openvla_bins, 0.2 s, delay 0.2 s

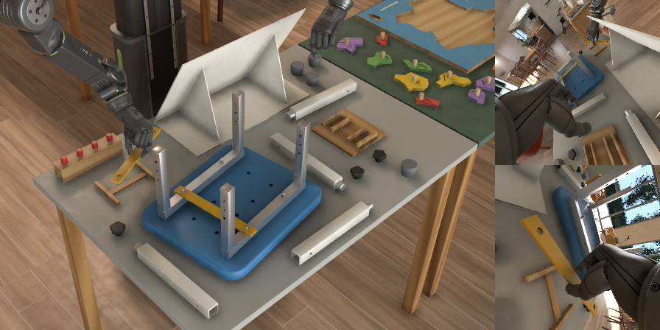R -270 -31 1738, -14 94 32, 95 22 -24, 11, tips 13 22 104, 13 53 106, 6 37 53, -8 34 48, -18 34 43. L 186 -293 1796, -1 76 66, 62 -51 60, 23, tips 13 -15 105, 13 -64 105, 5 -36 62, -8 -34 55, -18 -33 50. Base. Camera 1203, 1 -75 -66

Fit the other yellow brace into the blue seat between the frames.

145 126 124 128 105 109 0 128 128 128 128 128 128 128 128 128 128 128 128 128 128 128 128 128 128 128 128 128 73 128 128 128 128 128 128 128 128 128 128 128 128 128 128 128 128 128 128
